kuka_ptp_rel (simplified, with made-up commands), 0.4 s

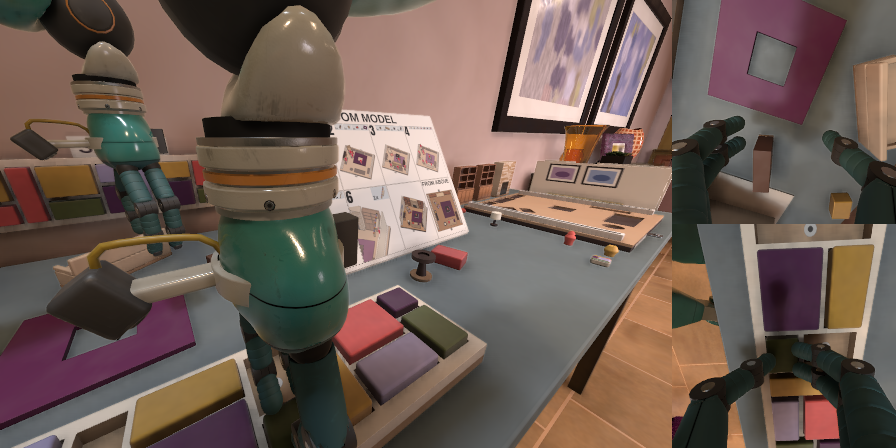R joints 118 35 -102 122 89 -62 87, 314 -2 51, 1 0 -100, 92 40 1, 16, tips 0 -17 145, 12 16 146, -12 16 146. L joints 112 60 -99 91 -76 71 96, 538 193 107, 1 -1 -100, 71 70 1, 78, tips 0 48 145, 12 -47 147, -12 -47 146. Torso joints 445. Base. Camera 197 -14 226, 93 -14 -33, -15 -99 0

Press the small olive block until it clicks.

R: PTP_REL {A1 -0.10, A2 -0.81, A3 -1.40, A4 -0.56, A5 -1.01, A6 1.18, A7 0.42}
R: GRIP(0.0)
R: SET_thumb({thumb_x 0.0, thumb_y 1.2, thumb_z 0.2})
L: PTP_REL {A1 0.19, A2 0.07, A3 0.10, A4 -0.13, A5 0.08, A6 0.16, A7 -0.14}
SET_torso({t1 -1.1})
